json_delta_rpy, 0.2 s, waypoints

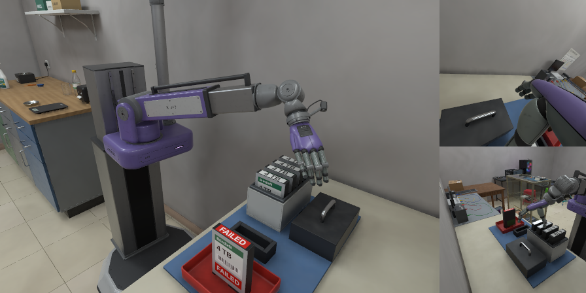R 742 183 1060, 18 12 -98, 76 -64 7, 93, tips 15 -18 118, 21 112 114, 4 114 118, -12 114 114, -29 110 93. Camera 1049 -438 1431, -68 60 -42, 66 75 1

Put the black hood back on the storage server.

{"arm": {"position": {"x": 12.0, "y": 3.3, "z": -0.9}, "rotation": {"roll": 1.9, "pitch": -1.5, "yaw": -9.5}, "thumb": {"thumb_x": 0.1, "thumb_y": 0.0, "thumb_z": 0.0}, "index": {"index_x": 0.1, "index_y": 0.6, "index_z": 0.0}, "middle": {"middle_x": 0.1, "middle_y": 0.5, "middle_z": 0.0}, "little": {"little_x": 0.1, "little_y": 0.0, "little_z": -0.2}}}
